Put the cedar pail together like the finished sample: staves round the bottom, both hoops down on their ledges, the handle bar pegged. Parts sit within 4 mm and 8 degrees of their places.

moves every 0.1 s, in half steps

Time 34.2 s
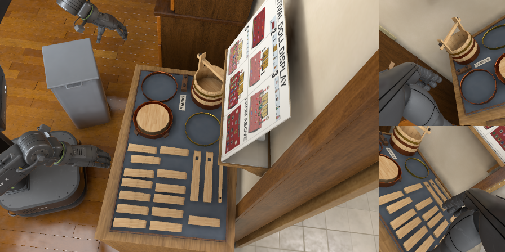C562 R436719333500600500597500524081t513490603i518589604m503590605r489590602l476588586e356690280 L438713452500600500403500476081t513510603i518411604m503410605r489410602l476412586e354672491

R496498502 L496498502
R496492502 L496492502
R498478501e501480502 L496480502e502482499
R498460501e501462502 L498462501e502464499
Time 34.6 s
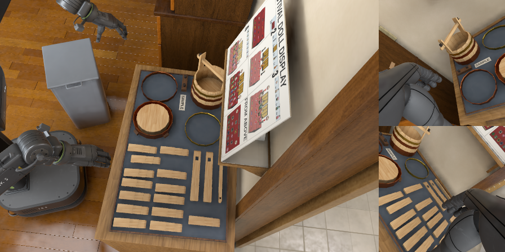C562 R436717333500600500597500524081t513490603i518589604m503590605r489590602l476588586e356689280 L438712452500600500403500476081t513510603i518411604m503410605r489410602l476412586e353671491

R498446501e501446502 L498446501e502450499
R496442502e501442502 L496442502e502446499
R496448502e502446499 L496446502e503448501
R496462502e502460499 L496462502e503458501
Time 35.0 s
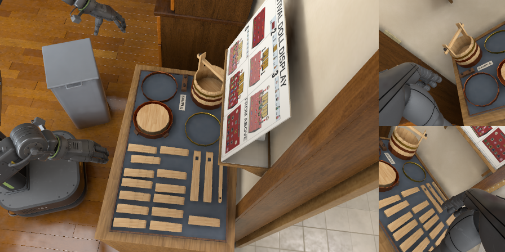C562 R436709333500600500597500524081t513490603i518589604m503590605r489590602l476588586e356680281 L438703452500600500403500476081t513510603i518411604m503410605r489410602l476412586e353663491

hold
hold
hold
hold
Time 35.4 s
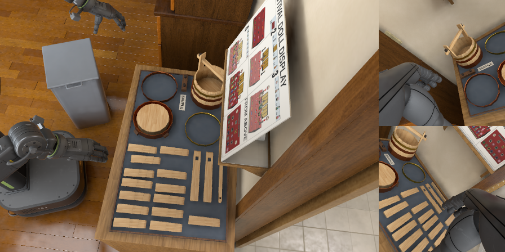C562 R436707333500600500597500525081t513490603i518589604m503590605r489590602l476588586e356678280 L438701452500600500403500476081t513510603i518411604m503410605r489410602l476412586e353660491

B503499496
B512497483
B523493466
B534489450
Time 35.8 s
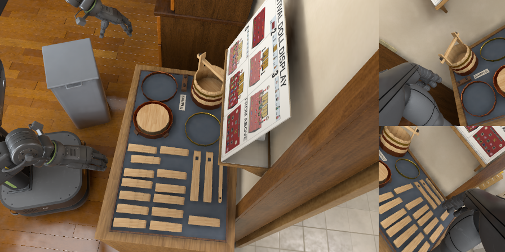C562 R438706325500600500598500518081t513490603i518589604m503590605r489590602l476588586e356677278 L448701443500600500402500482081t513510603i518411604m503410605r489410602l476412586e364660488

B541486440
B544485435
L499498498 B543486436
B538488444
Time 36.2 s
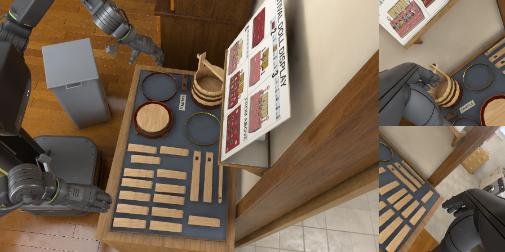C562 R443708298499600500600501499081t513490603i518589604m503590605r489590602l476588586e352678269 L476702412499600500400499501081t513510603i518411604m503410605r489410602l476412586e399660474

B529490456
B518494473
hold
hold
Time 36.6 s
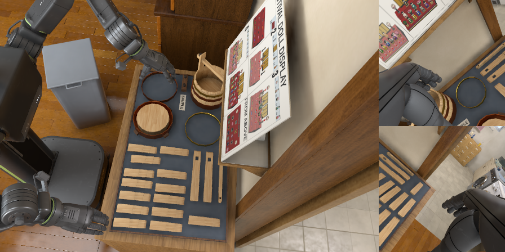C562 R443707289500600500600500492081t513490603i518589604m503590605r489590602l476588586e349678265 L483701400500600500400500508081t513510603i518411604m503410605r489410602l476412586e415659465

hold
hold
hold
hold
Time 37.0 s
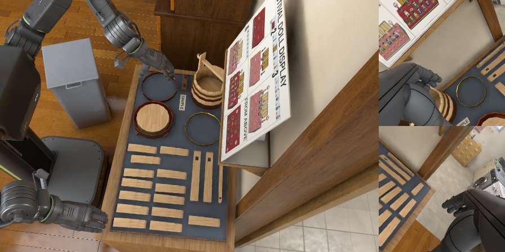C562 R443707289500600500600500492081t513490603i518589604m503590605r489590602l476588586e350678265 L483701401500600500400500508081t513510603i518411604m503410605r489410602l476412586e415660465

hold
hold
hold
hold
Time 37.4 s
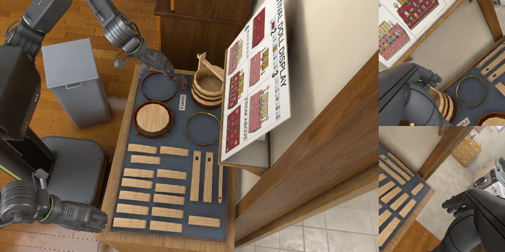C562 R442707290500600500600500492081t513490603i518589604m503590605r489590602l476588586e350678265 L482701401500600500400500508081t513510603i518411604m503410605r489410602l476412586e415660465

hold
hold
Lr500503501
Li501500500m501500500r500520500l501510505
